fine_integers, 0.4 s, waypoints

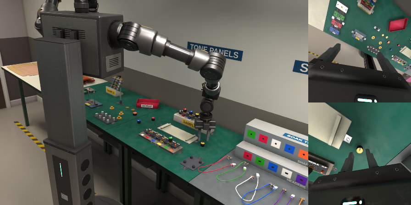R 353 -554 49, 0 0 -100, 47 -88 0, 36. L 564 386 521, 0 0 -100, 0 -100 0, 110. Base. Camera -901 -885 778, 82 43 -38, 47 -88 3
35325,-55373,4882,30474,7615,10,3589,56420,38605,52090,31416,-2,-2,11000,0,0,0

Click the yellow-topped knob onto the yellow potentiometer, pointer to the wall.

35210,-55371,1798,30477,7608,7,3589,56410,38623,52086,31412,-4,5,11000,-12,-3,2
